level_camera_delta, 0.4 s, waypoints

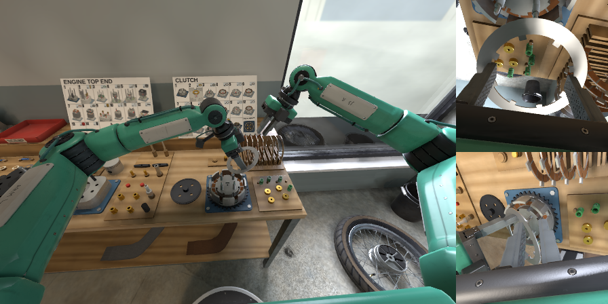R 132 319 491, -47 88 -3, 88 47 5, 17. L 50 387 416, 45 89 3, -6 0 100, 84. Base. Camera 547, 0 65 76, 100 0 0

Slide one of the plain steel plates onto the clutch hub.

R468533552502500464500 L465530476498500536511 B500500500
